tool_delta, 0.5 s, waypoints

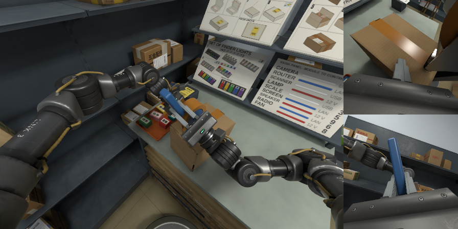R 15 301 313, -72 -45 53, 69 -48 54, 22. L 78 487 442, 69 67 -28, -37 0 -93, 0. Base. Head 0 47. Camera 696, 0 73 68, 100 0 0

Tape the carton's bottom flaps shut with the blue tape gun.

R519424511514500477478 L495500505500499499500 B500500500
